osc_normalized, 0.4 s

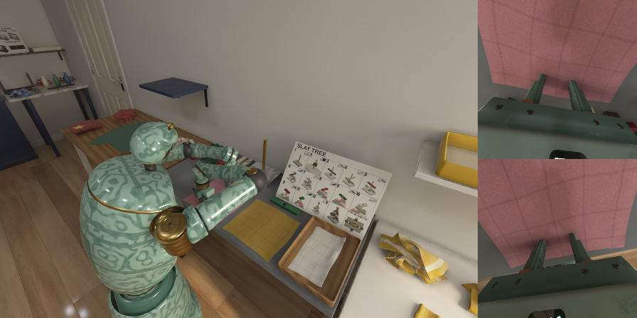R 367 19 13, 0 0 -100, 18 -98 0, 46. L 540 48 13, 0 0 -100, -18 98 0, 46. Base. Camera 33 -705 789, 50 67 -55, 79 -61 -1

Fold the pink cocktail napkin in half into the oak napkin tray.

[-0.004, 0.007, 0.000, 0.000, -0.003, 0.001, 0.22, -0.002, 0.001, 0.005, 0.001, -0.006, 0.000, 0.22, 0.000, 0.000, 0.000]
